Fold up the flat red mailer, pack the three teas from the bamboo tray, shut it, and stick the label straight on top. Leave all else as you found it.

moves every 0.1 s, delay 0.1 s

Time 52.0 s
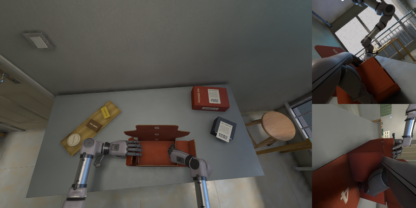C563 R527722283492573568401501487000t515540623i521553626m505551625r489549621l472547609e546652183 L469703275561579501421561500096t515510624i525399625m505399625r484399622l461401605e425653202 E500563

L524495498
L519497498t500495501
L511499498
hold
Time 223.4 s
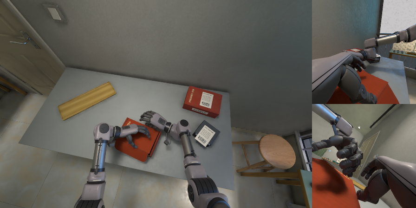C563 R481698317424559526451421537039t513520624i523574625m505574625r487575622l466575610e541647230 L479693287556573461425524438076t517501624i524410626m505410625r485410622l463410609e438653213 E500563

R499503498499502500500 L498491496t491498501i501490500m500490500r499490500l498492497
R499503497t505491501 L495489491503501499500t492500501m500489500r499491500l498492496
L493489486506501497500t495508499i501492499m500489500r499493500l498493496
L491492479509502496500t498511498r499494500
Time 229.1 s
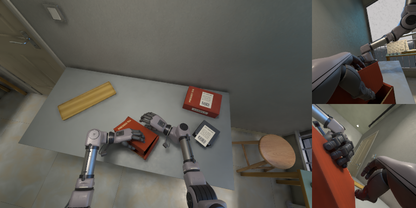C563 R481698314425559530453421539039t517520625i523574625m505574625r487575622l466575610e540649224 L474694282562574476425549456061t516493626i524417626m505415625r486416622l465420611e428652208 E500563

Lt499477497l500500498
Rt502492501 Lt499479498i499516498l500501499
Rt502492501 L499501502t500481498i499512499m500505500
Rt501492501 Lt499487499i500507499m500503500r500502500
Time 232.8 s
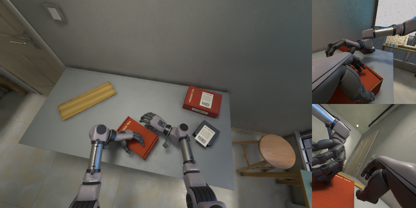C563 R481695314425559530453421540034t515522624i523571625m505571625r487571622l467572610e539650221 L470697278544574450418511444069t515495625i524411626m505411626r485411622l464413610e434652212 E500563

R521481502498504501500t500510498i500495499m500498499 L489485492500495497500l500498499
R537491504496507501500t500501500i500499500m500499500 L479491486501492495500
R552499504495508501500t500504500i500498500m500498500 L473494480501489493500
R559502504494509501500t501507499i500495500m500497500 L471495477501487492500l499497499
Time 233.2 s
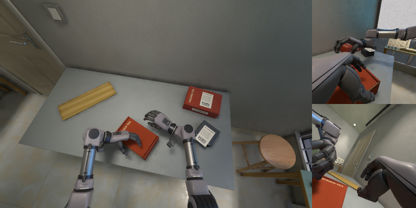C563 R492689315427560532457423546026t515527623i522568625m505569625r487570622l467570610e546652214 L464692274552573455423516438069t515495625i524411626m505410626r485411622l464414610e420651201 E500563

R560502505495510502500t500498501i500501501m500501501 L473494478500487493500
R560502505495511502500 L473493479499488493500
R562501504495511501500i500504500 L475492480498488493500
R561501504495510501500 L477493481497488494500
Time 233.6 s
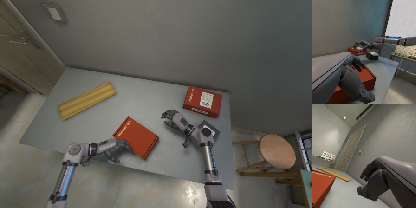C563 R518690317431562538466426558028t515526624i522569626m505569626r487570622l467570610e564653210 L453689266566566465438522425069t515495625i524411626m505410626r485411622l464413610e400641186 E500563

R562501504495510501500 L478493481496488494500
R562501504496511501500t500499500 L480493483495488495500
R560501503496511501500 L483492485495488496500
R562502502496511500500 L484491485493488496500
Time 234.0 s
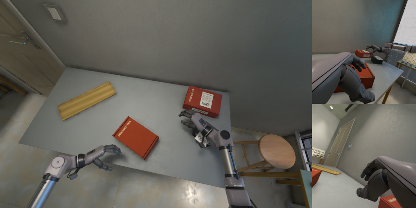C563 R544690319436563543476430567030t515525625i523570625m505570626r487570622l467570610e582649207 L444685259576560474454521414069t515495625i524411626m505410626r485411622l464413610e385627178 E500563

R562501503497510500500 L486491485492488496500
R560502503497510501500 L487490487491489497500
R559503503497511501500 L488490487490489498500
R559505502497511500500 L489491487489489498500
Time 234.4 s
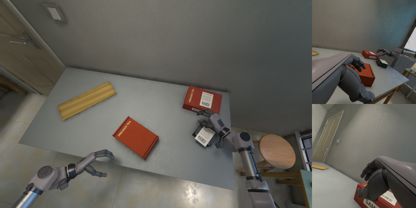C563 R571691320442565549488434574030t515524625i523570625m505570626r487570622l467570610e597642207 L438680253582553481470512405069t515495625i524411626m505410626r485411622l464413610e372611176 E500563

R548504501498509500500 L492494489491491499500
R533503501499506500500 L496496494493494499500
R519502501 L497498497496496500500
R507502501500501500500
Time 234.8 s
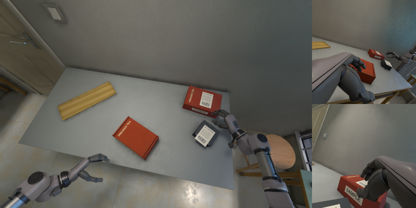C563 R589692321448566553496436576030t515524625i523570625m505570626r487570622l467570610e603638209 L436678249585550485482500402069t515495625i524411626m505410626r485411622l464413610e366601178 E500563

R501501500500501500500
hold
hold
B501502497
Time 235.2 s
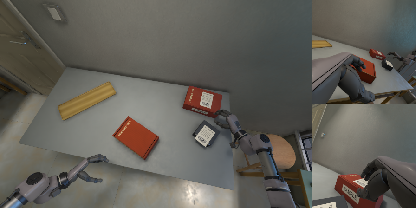C563 R590692321448566554497436576030t515524625i523570625m505570626r487570622l467570610e603638208 L435678249585550485483500401069t515495625i524411626m505410626r485411622l464413610e366601178 E500563

B502509491
B504519481
L498499500 B507528471
B509536461
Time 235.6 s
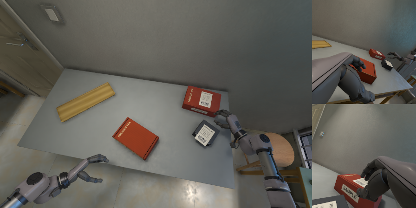C563 R591693323450566556500436577030t515524625i523570625m505570626r487570622l467570610e599638211 L433678258585550482479500402069t515495625i524411626m505410626r485411622l464413610e361601190 E500563

B511544454
B514551446
B516557440
B517561434
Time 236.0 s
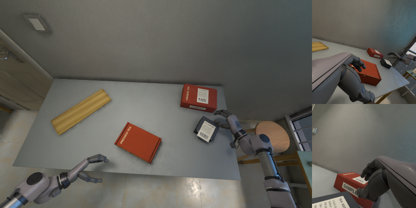C563 R590695317450566556501436577030t515524625i523570625m505570626r487570622l467570610e595640203 L432680253584550481478500402069t515495625i524411626m505410626r485411622l464413610e357603189 E500563

B519566430
B519567429
B520567428
B520567428
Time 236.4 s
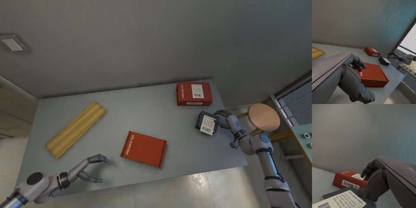C564 R590694319451566556501436577030t515524625i523570625m505570626r487570622l467570610e595640204 L432680255584550481478500402069t515495625i524411626m505410626r485411622l464413610e356603192 E500563

B519566429
B518563433
B517559436
B515553443
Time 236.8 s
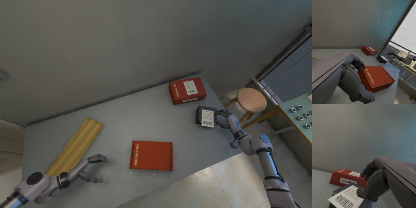C563 R592697324451566557501436577030t515524625i523570625m505570626r487570622l467570610e597642210 L434682261584550481477500403069t515495625i524411626m505410626r485411622l464413610e358605197 E500563

B513549448
B511541457
B509533465
B506525473
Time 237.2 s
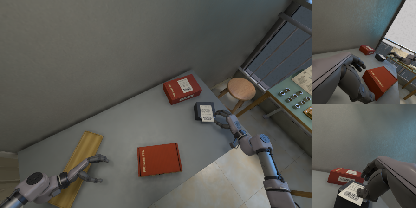C563 R594694320449566555498436576030t515524625i523570625m505570626r487570622l467570610e604640207 L438680251585550484481500402069t515495625i524411626m505410626r485411622l464413610e366602184 E500563

B503515483
B501506493
hold
hold
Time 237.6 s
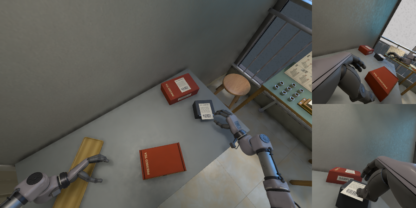C563 R592691323448566554497436576030t515524625i523570625m505570626r487570622l467570610e607636211 L438676251585550485483500401069t515495625i524411626m505410626r485411622l464413610e370599179 E500563

hold
R499500500
hold
hold
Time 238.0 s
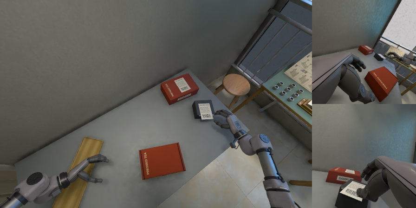C563 R592690323448566554497436576030t515524625i523570625m505570626r487570622l467570610e606636211 L438676251585550486483500401069t515495625i524411626m505410626r485411622l464413610e369599179 E500563

hold
R496506502
R493512504500499500500
R490517506
R489519507500499500500
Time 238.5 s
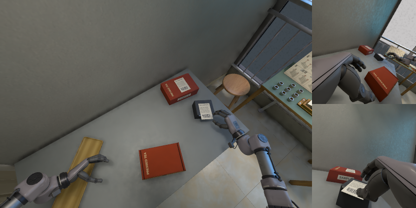C563 R590694324447566553496436576030t515524625i523570625m505570626r487570622l467570610e603638214 L438676251585550486483500401069t515495625i524411626m505410626r485411622l464413610e369599179 E500563

R488517508
R489514509
R491512509
R493510507
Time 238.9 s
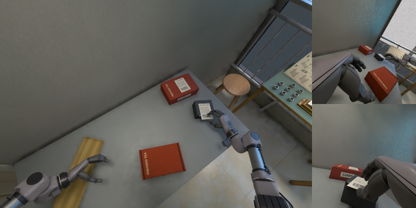C563 R585701328447566553496435576030t515524625i523570625m505570626r487570622l467570610e597639222 L438676251585550486483500401069t515495625i524411626m505410626r485411622l464413610e369599179 E500563

R496505504
hold
hold
Rt500502500i500499501m500497500r500498500l500498500
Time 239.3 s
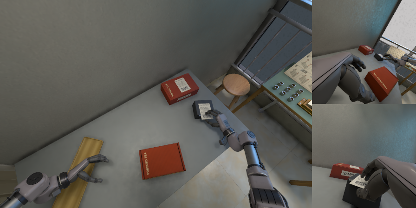C563 R584703329447566553496436576030t515524625i523570625m505570626r487570622l467570610e596640224 L438676251585550486483500401069t515495625i524411626m505410626r485411622l464413610e369599179 E500563

Rt500506500i500496501m500494500r500494500l501495500
Ri500495500
Rt500505500i499493500m500494500r501494500l501495500
Rt500505500i499493500m500494500r500499500l501494500
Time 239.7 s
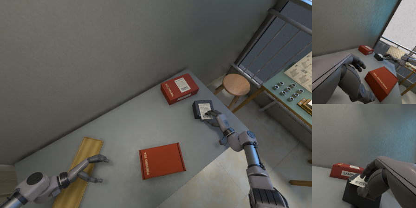C563 R584703329447566553496436576020t515529625i522566626m505564626r488565622l468566610e596640224 L438676251585550486483500401069t515495625i524411626m505410626r485411622l464413610e369599179 E500563

Rt500505500i499494500m500494500l501494500
Rt500505500i499492499m500494499l501494500
Rt500505500i499493499m500498499l501494500
R500501500t500506500i499494500l501494500
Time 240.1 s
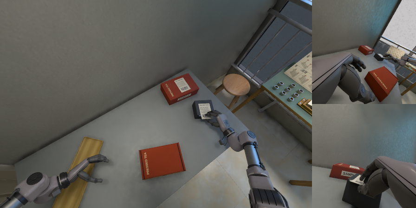C563 R584702329447566553496435576010t515534625i521557626m505560627r488564622l469559610e596640223 L438676251585550486483500401069t515495625i524411626m505410626r485411622l464413610e369599179 E500563

Rt500506500i500495500l501497499
Rt500504498i500499499m500497498r500498499l501496499
Rt500508497i500498498m500495498l501496499
Rl500498499
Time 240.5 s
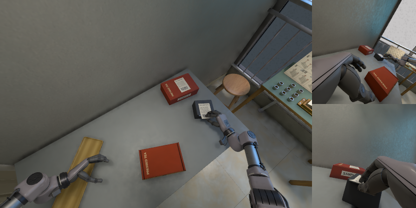C563 R584702329447566553495435576005t516537625i521553625m505560626r488564622l470557610e596640223 L438676251585550486483500401069t515495625i524411626m505410626r485411622l464413610e369599179 E500563

Rl500498499
Rt499505498i500497499
Rt500506498i500496499l500499500
Rt500507498m500495499
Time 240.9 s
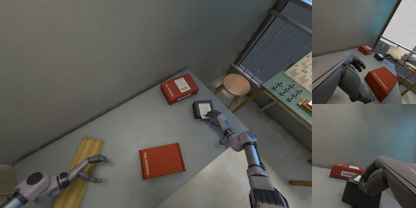C563 R584702329447566553496435576002t516540623i521554625m505559625r488563621l470556609e596640223 L438676251585550486483500401069t515495625i524411626m505410626r485411622l464413610e369599179 E500563

Ri500495498m500495498
hold
hold
hold
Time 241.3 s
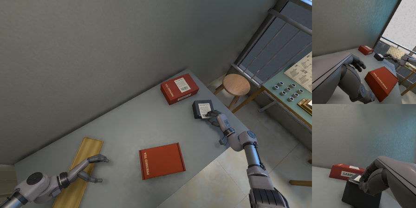C563 R584702329447566553496435576001t516541623i521554625m505559626r488563621l470556609e596640223 L438676251585550486483500401069t515495625i524411626m505410626r485411622l464413610e369599179 E500563

Rm500494498
hold
hold
hold
R500497498
